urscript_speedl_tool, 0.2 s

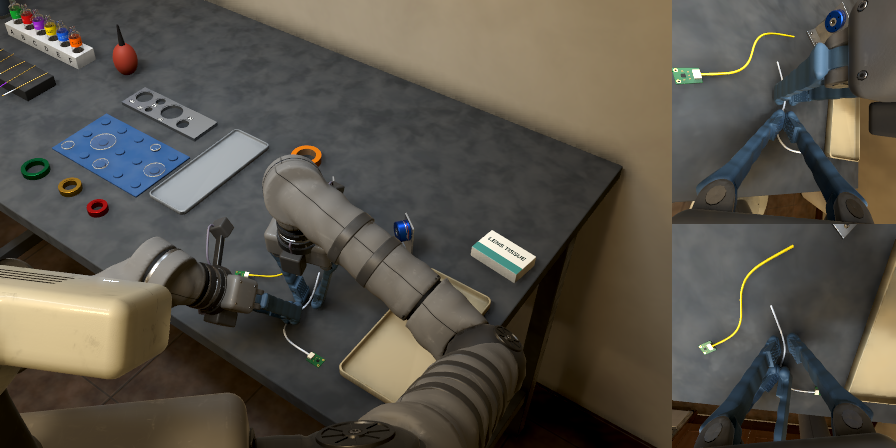R -56 952 819, 4 99 11, 93 0 -36, 11. L -85 948 781, 64 70 31, 74 -46 -49, 0. Camera 968, -1 70 72, 100 2 0

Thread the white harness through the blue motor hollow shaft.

speedl(in_tool([0.000, 0.000, 0.000, 0.00, 0.00, 0.00]), a=5) # right
rq_move(232) # right
speedl(in_tool([0.000, 0.000, 0.000, 0.00, 0.00, 0.00]), a=5) # left
rq_move(255) # left
